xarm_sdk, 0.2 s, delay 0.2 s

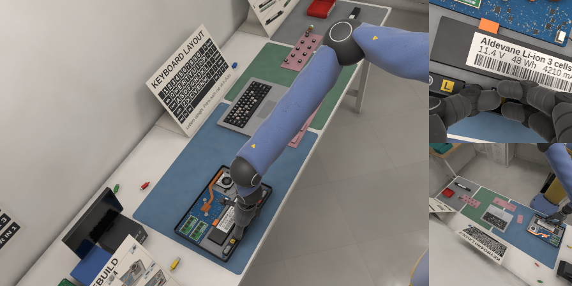R 652 276 24, 21 6 -98, 55 -84 7, 0, tips 0 -11 158, 15 5 159, -15 12 161. Base. Camera 89 583 1239, 58 -28 -77, -58 -80 -14
arm.set_servo_cartesian([651.5, 276.5, 23.6, 176.2, -11.8, 33.9])
arm.set_gripper_position(0)
arm.move_thumb(0.0, -10.9, 158.4)
arm.move_index(15.2, 5.0, 159.3)
arm.move_middle(-15.2, 12.2, 161.3)
base.move(0.0, 0.0, 0.0)

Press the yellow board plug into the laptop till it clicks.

arm.set_servo_cartesian([649.6, 276.6, 22.4, 176.2, -11.8, 33.9])
arm.move_thumb(0.0, -9.4, 157.4)
arm.move_index(15.2, 5.6, 159.2)
arm.move_middle(-15.2, 8.2, 159.6)
